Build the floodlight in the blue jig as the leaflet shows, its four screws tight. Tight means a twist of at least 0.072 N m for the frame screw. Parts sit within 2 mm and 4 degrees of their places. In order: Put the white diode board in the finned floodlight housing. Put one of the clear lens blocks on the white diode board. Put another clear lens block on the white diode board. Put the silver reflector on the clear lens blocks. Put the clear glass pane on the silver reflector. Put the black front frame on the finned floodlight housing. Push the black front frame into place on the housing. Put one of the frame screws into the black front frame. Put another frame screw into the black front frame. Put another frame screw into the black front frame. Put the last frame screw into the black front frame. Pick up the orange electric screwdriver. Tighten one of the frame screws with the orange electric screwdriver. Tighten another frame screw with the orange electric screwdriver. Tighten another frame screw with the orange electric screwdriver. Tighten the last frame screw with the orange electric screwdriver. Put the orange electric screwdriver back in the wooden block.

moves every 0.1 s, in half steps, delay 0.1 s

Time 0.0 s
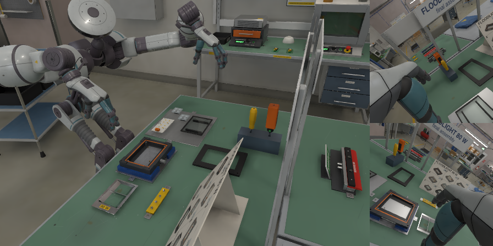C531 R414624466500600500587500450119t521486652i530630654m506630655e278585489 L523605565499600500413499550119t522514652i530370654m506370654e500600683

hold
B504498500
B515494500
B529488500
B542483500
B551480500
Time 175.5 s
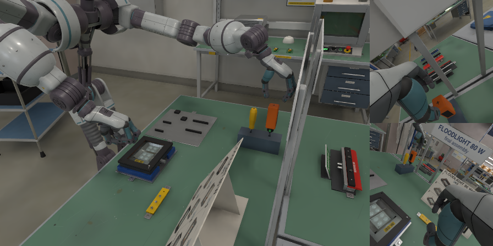C531 R437638443512599502598489483016t524533633i526584635m508554593e328506459 L589622502500600500409500541052t521478653i533406655m509406654e501578608

R447504496504496506500e431528502
R448508499503496508500e431534502
R449512501503498508500e433538503
R450516504503498508500e437542505
R456520506503496508500e441546504
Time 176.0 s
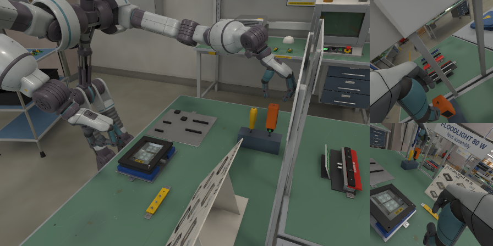C531 R423640443507600505599494484016t524533633i526584635m508554593e309514460 L589621501500600500409500541052t521478653i533406655m509406654e501578608

R459524508502496510500e444552503
R465524509500498511500e448556503
R472526509500498511500e455558502
R475534513500496509500e462564501
R481532513499496508500e469566501
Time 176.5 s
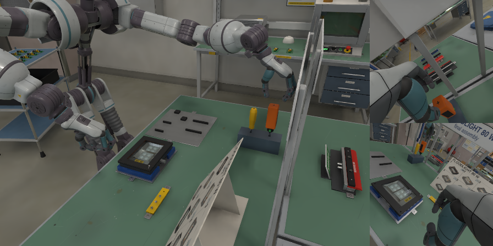C531 R413646445498600506599503487016t524533633i526584635m508554593e295528460 L589621502500600500409500541052t521478653i533406655m509406654e501578608

R490530513496496509500e476568500
R498532514496498509500e481570498
R504530515494498508500e489574500
R512526512492498507500e496572498
R516530514492498507500e503574493
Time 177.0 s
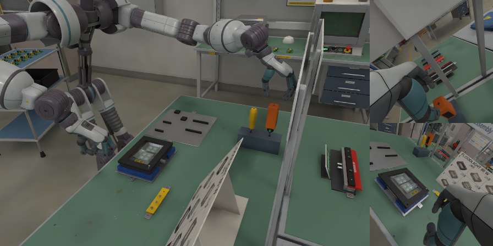C531 R411654449491600502599509490016t524533633i526584635m508554593e289546460 L589620501500600499409501541052t521478653i533406655m509406654e501577608

R524524511490498507500
R533516510489498506500
R534516513487500505500e518566495
R539510511485500504500e527558493
R544504509486500502500e532552492
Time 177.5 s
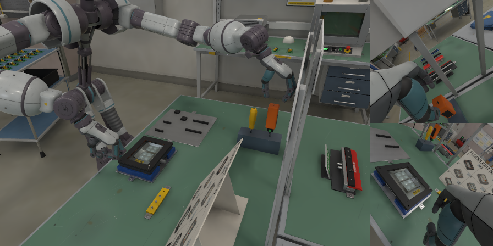C531 R418660451486599493599514490016t524533633i526584635m508554593e291565459 L589621501500600500409500541052t521478653i533406655m509406654e501578608

R547502508486500502500e532552492
R548500506487500501500e536548492
R550496507485502500500e541544492
R550488505483502499500e541536492
R550484505484502497500e543532493
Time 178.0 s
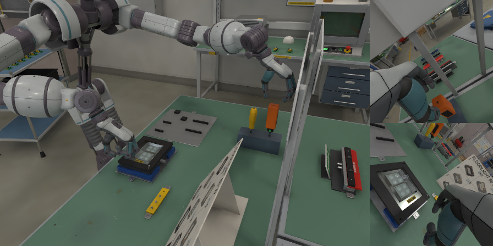C531 R431660453485597480598513487016t524533633i526584635m508554593e301578457 L589621501500600500409500541052t521478653i533406655m509406654e501578608

R550484507486502498500e543532493
R548480506486502496500e542528495
R546480505486504496500e540522494
R540482503486506496500e539518496
R538482504488506497500e537514495
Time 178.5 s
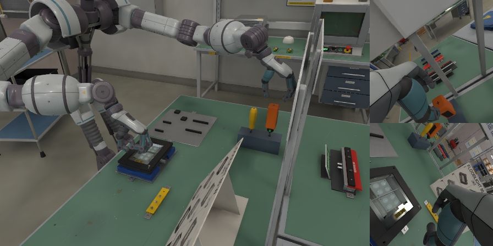C531 R444655454486594468598508483016t524533633i526584635m508554593e312586455 L589621501500600500409500541052t521478653i533406655m509406654e501578608

R534482502489506495500e532512497
R530486502491504496500e528512497
R528484501491504496500e526508496
R523484502491504496500e526504496
R519488502
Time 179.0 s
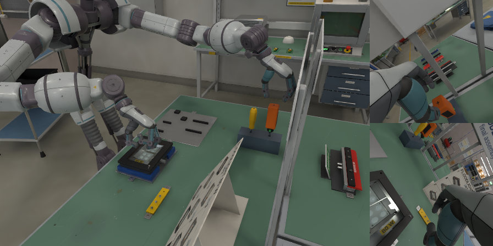C531 R452650454488591461597503478016t524533633i526584635m508554593e321589454 L589621501500600500409500541052t521478653i533406655m509406654e501578608

R514490502497502497500
R511492500497502497500
R506496501496502498500
hold
hold
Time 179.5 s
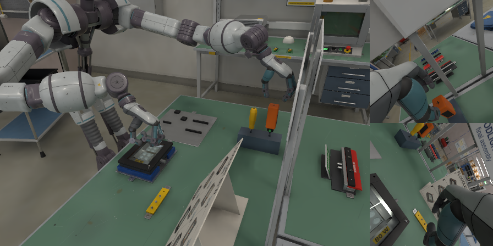C531 R455648454489590458597500476016t524533633i526584635m508554593e324590454 L589621501500600500409500541052t521478653i533406655m509406654e501578608

R500518500t500501500
R500540500t500504500i500496500
R500564500t500505500i500495500
R501578498e501522507
R501570498i501496500
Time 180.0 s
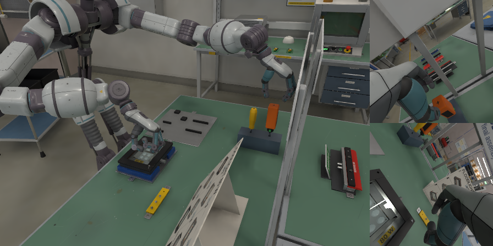C531 R455658454489590458597500476010t524537633i526580635m508554593e325593455 L589621501500600500409500541052t521478653i533406655m509406654e501578608

R501550498i500497500
R499528502t499501500
Rt500499500
Rt500504498i501494498m500500497
R500500500500498500500t500501500i500499500m500500499
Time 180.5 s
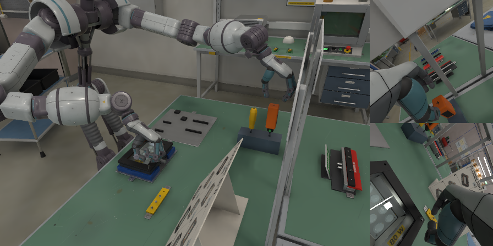C531 R455667454489590458597500476007t524538633i526577635m508554593e326597456 L589621501500600500409500541052t521478653i533406655m509406654e501578608

Rt500503499i500498499m500500499
Rt500500501i500503501m500500502
hold
hold
R500502500t500499500
R500506500
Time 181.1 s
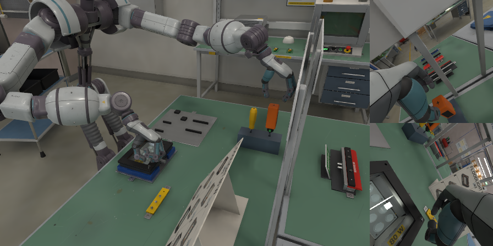C531 R455667454490590458597500477005t524540633i527577635m508554593e325597456 L589621501500600500409500541052t521478653i533406655m509406654e501578608

R501508503
R501508503
R501508503
R501510503
R501510503
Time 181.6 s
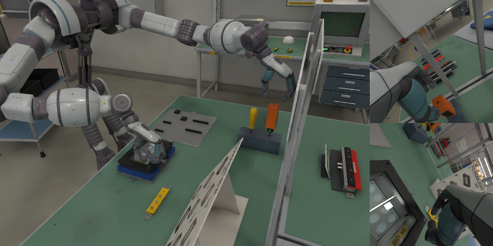C531 R456669454490590458597500477006t524540633i527577635m508554593e326598457 L589621501500600500409500541052t521478653i533406655m509406654e501578608

R501508503
R501508503
R501510503
R502510501
R502508501
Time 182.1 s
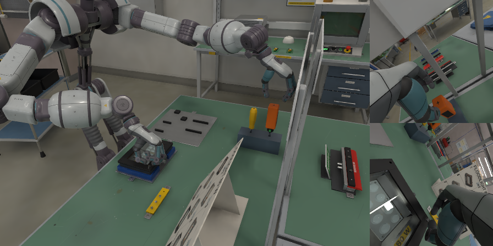C531 R456672455489590458597500477006t524540633i527577635m508554593e326599457 L589621501500600500409500541052t521478653i533406655m509406654e501578608

R500508500
R500510500
R500508500
hold
R500502500
